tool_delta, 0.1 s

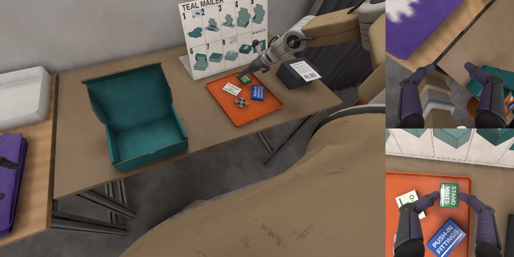R 243 548 641, -24 86 45, 88 0 47, 36, tips 0 -29 144, 0 24 145. L -461 442 126, -5 91 41, 34 -37 86, 60, tips 0 39 146, 0 -38 146. Base. Head -34 57. Camera 590, 0 84 54, 100 0 0

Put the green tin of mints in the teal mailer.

R492500513500500500519t500493501i500512502 L500500500500500500499t500500500i500500500 B500500500
